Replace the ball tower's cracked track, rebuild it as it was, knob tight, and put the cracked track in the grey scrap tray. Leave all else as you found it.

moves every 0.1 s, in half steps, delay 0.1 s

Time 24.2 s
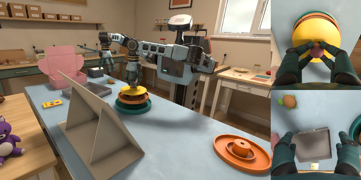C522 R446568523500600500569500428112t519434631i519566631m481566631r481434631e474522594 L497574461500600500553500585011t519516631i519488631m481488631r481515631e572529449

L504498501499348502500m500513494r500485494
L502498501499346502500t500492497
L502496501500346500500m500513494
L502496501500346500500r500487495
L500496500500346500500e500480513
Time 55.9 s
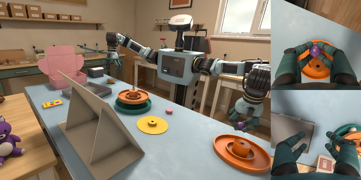C522 R458568508497600491594500466052t519466631i519534631m481534631r481466631e473522588 L610591384510597522589501455009t520510631i519485630m481487631r481512630e646543436

hold
Lt499496498i500505498m500506498r500497499
hold
hold
Lt499496499i500505499r500495498
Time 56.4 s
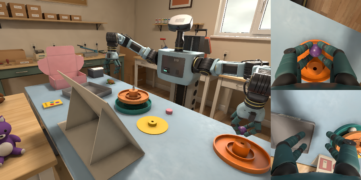C522 R458568508497600491594500466052t519466631i519534631m481534631r481466631e473522588 L611594383511597522590500456009t519510631i519485630m481487631r481513631e647544436

hold
L498498506
hold
hold
hold
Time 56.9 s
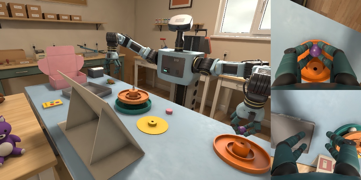C522 R458568508497600491594500466052t519466631i519534631m481534631r481466631e473522588 L611594383511597521590500456009t519511631i519485631m481486631r481512631e647544436

hold
L499514502
L499532504
L499542504
L499544504
L499538504
